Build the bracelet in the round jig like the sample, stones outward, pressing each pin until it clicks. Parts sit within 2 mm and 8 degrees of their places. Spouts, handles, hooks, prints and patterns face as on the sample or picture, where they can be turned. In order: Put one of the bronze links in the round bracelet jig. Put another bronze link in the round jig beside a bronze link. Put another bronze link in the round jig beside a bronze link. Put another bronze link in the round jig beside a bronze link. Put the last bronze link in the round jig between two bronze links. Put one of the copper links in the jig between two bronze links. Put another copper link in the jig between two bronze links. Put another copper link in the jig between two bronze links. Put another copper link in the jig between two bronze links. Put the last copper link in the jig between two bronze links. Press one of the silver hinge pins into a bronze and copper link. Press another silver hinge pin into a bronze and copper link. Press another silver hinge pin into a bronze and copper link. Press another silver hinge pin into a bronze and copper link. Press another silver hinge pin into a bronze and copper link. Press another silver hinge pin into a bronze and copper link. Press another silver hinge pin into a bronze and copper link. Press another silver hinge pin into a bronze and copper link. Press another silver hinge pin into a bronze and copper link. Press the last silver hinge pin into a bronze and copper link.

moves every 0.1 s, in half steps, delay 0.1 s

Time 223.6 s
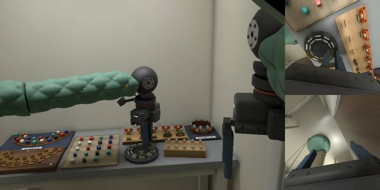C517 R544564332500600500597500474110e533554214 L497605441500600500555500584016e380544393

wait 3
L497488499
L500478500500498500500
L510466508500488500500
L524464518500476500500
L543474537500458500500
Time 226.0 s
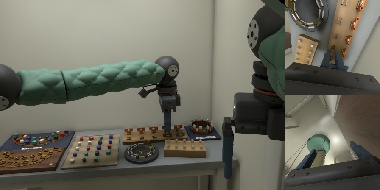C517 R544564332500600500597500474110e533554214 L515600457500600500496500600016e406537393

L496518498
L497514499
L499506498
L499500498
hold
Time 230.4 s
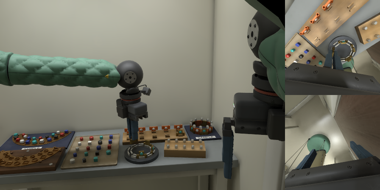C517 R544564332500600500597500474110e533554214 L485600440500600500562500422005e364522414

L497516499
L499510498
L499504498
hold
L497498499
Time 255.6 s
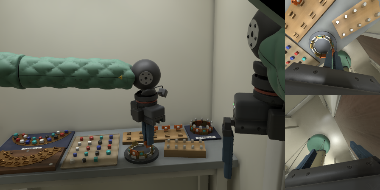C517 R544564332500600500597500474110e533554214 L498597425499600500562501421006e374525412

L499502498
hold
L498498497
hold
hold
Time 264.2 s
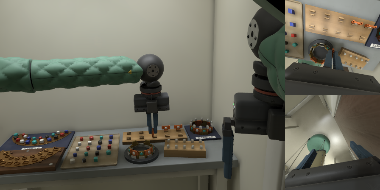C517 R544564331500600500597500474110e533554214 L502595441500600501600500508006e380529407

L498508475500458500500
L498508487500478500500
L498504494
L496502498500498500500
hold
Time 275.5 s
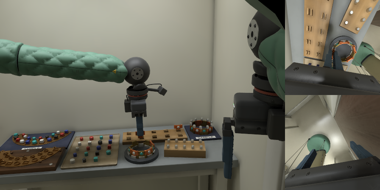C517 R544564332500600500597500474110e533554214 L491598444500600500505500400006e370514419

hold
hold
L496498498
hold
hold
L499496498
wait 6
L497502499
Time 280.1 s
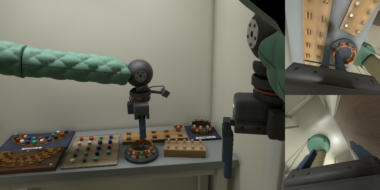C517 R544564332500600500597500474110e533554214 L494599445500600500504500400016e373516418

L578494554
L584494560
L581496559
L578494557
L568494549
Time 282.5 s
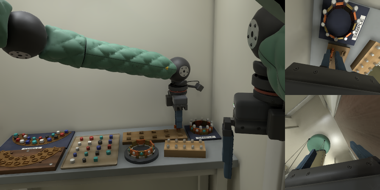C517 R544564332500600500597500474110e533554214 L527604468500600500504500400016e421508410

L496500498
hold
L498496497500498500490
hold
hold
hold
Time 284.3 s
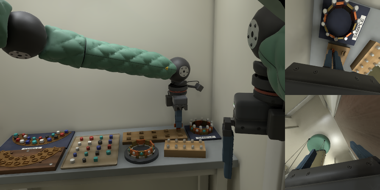C517 R544564332500600500597500474110e533554214 L527602468500600500505500400006e419508411

L462460475500542500500
L439476458500568500500e422506527
L421490444498590501500e404508525
L409496437498604501500
L407498434498608501500
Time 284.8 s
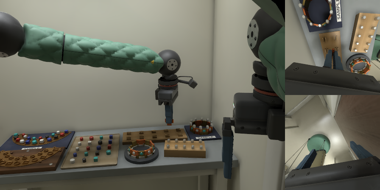C517 R544564332500600500597500474110e533554214 L515595460500600501460501409006e399507419

L406500432498610501500
L407498434498608501500
L408498436498606501500
L420498443498596501500
L433502453498578501500
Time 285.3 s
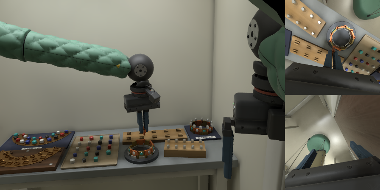C517 R544564332500600500597500474110e533554214 L490595442500600501401500490006e368501426

L452506467498554501500
L469510477498534501500
L485508488500518500500
L492504495
hold
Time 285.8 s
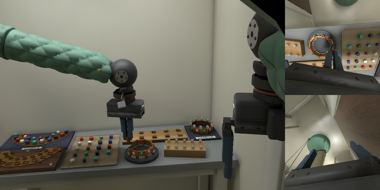C517 R544564332500600500597500474110e533554214 L481597435500600501403500526006e363499427

hold
L497498499
hold
hold
hold
hold
hold
L499498498
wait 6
L497502499
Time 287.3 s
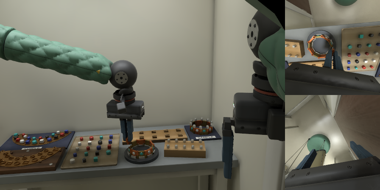C517 R544564332500600500597500474110e533554214 L481598435500600501404500526006e363499427

L497506499
L497514499
L497518499
L499514498
L502504499
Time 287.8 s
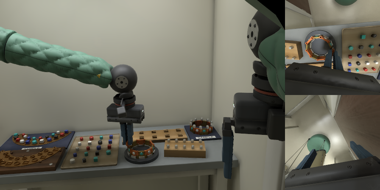C517 R544564332500600500597500474110e533554214 L481602435500600501404500526006e363501426

L503500498500498500500
L503498498
L503498498
L501500497
L501506497
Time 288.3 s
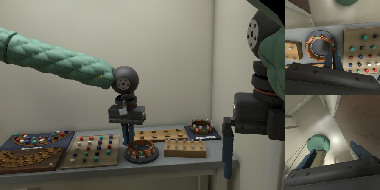C517 R544564332500600500597500474110e533554214 L482602435500600500403499525006e365501426

L499510498499502498497
L499508498499500498505
hold
hold
L496498498
hold
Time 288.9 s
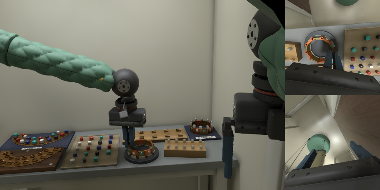C517 R544564332500600500597500474110e533554214 L482605435500600500403500525006e365502426

hold
hold
hold
L499498498500500500510
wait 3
L497498499
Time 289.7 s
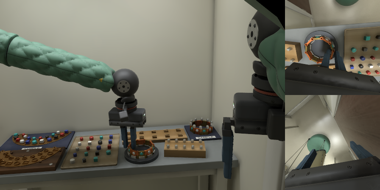C517 R544564332500600500597500474110e533554214 L482605435500600500403500525016e365503426

hold
hold
hold
hold
hold
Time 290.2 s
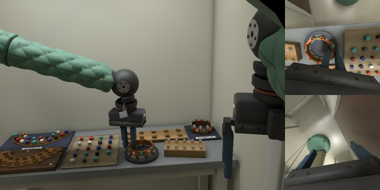C517 R544564332500600500597500474110e533554214 L482605435500600500403500525016e365503426

hold
hold
L499486498
L499476498500498500500
L507466500500486500500
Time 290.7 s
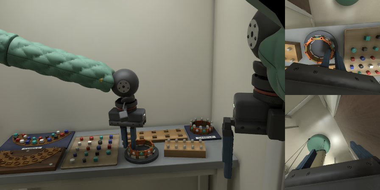C517 R544564332500600500597500474110e533554214 L482604435500600500403500525016e365502426

L520464501500468500500
L544472505500438500500
L559484507500412500500e556536480
L569496507500396500500e566546474
L573498510502390499500e571546470
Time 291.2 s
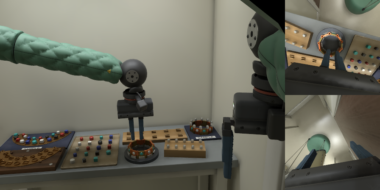C517 R544564331500600500597500474110e533554214 L490598437500600500401500485016e371504425

L571496511502392499500
L569496510502394499500
L562498507500402500500
L551498505502418499500
L535502503502440499500
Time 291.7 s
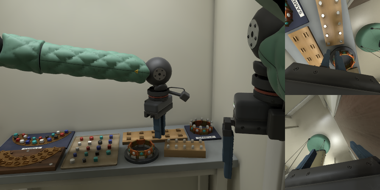C517 R544564332500600500597500474110e533554214 L511598440500600500462500407016e390515416

L523506502502462499500
L508504502500484500500
L502502499500494500500
hold
L499498498
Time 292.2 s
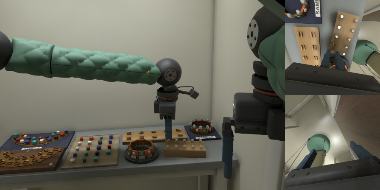C517 R544564332500600500597500474110e533554214 L515600440500600500486500401016e394516414

hold
hold
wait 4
L496500498
L496504498
L496512498
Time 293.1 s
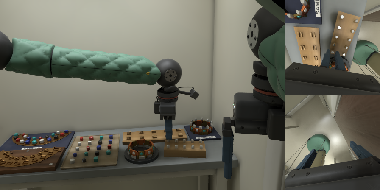C517 R544564332500600500597500474110e533554214 L515600440500600500486500401016e394517414

L496516498
L496512498
L496504498
hold
L497498499500500500484
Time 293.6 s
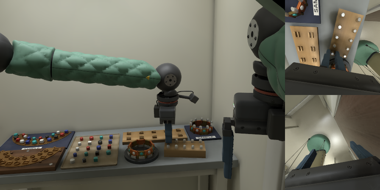C517 R544564332500600500597500474110e533554214 L515603440500600500486500401016e395518413

hold
hold
hold
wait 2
L498490497
L498478497
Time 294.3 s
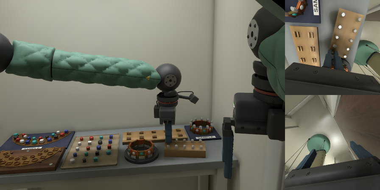C517 R544564332500600500597500474110e533554214 L515603440500600500486500401008e395518413

L496460498
L491446494
L475444480e473492510
L459452467
L441470453
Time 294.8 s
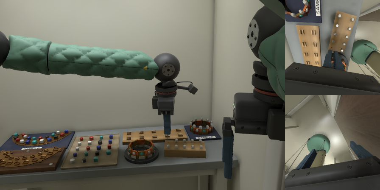C517 R544564332500600500597500474110e533554214 L513594439500600500485500401008e390515416

L433484445
L435496444
L446500454
L461506466500500500500
L474508479
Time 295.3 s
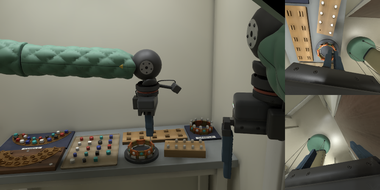C517 R544564331500600500597500474110e533554214 L498590426500600500486500401008e373517417

L488506489
L495504496
hold
hold
hold
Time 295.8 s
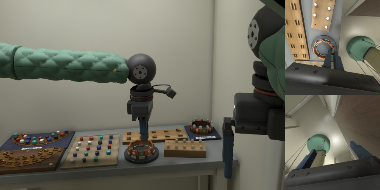C517 R544564332500600500597500474110e533554214 L495592423500600500485500401008e370518416

L496496498
hold
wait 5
L499498498
L499500498
L499506498
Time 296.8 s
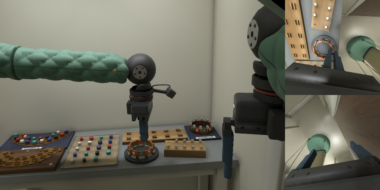C517 R544564332500600500597500474110e533554214 L495592423500600500485500401008e370518416

L497512499
L497516499
L497518499
L499520498
L498520497
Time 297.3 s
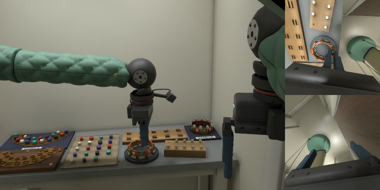C517 R544564332500600500597500474110e533554214 L495596423500600500485500401008e371520415

L498520497
L497518499
L497516499
L497516499
L497512499
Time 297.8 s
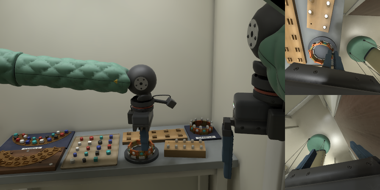C517 R544564331500600500597500474110e533554214 L495600423500600500486500401008e371521414

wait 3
L497510499
hold
L497512499
hold
hold
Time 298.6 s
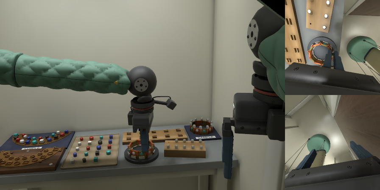C517 R544564331500600500597500474110e533554214 L495601423500600500485500401008e372521414

L497512499
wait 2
L497508499
L497504499
L497500499
L497498499500500500510
L497498499500500500507
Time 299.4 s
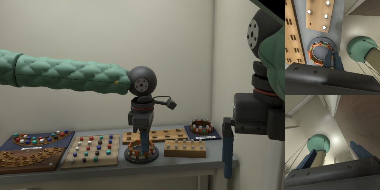C517 R544564332500600500597500474110e533554214 L495601423500600500485500401008e372521414

hold
hold
L496496498
hold
hold
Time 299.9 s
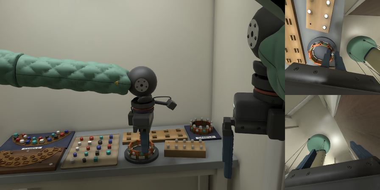C517 R544564332500600500597500474110e533554214 L495601423500600500485500401015e371521414

hold
L499490498
L500482500
L512476504
L527476511
L547484517
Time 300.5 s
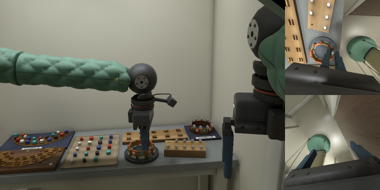C517 R544564332500600500597500474110e533554214 L496598424500600500485500401015e372520415

L559492521
L561498520
L554500520
L536506515
L519510507
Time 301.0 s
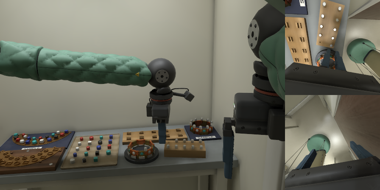C517 R544564332500600500597500474110e533554214 L510597429500600500485500401015e387518415

L508508502
hold
L497498499
hold
L499498498
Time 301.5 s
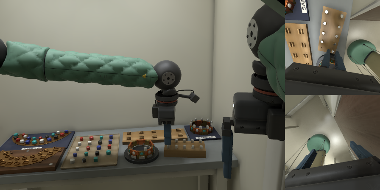C517 R544564332500600500597500474110e533554214 L513599430500600500485500401015e391518414

hold
hold
hold
L497502499
L497506499
L498512497
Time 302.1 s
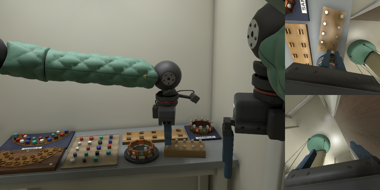C517 R544564332500600500597500474110e533554214 L514600430500600500485500401015e391519414

L499516498
L499514498
L499506498e511510491
hold
hold
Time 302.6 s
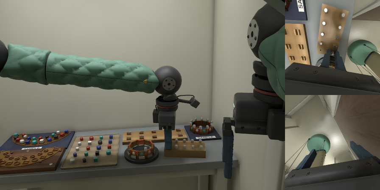C517 R544564332500600500597500474110e533554214 L514604430500600500485500401015e391521412

hold
L499496498502500499485
hold
L497498499500500500500
hold
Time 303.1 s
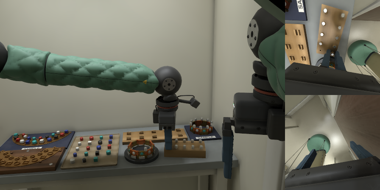C517 R544564332500600500597500474110e533554214 L514603430500600501485501401015e391521412

hold
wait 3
L496492498
L496482498
L496464498
L492448498500498500500
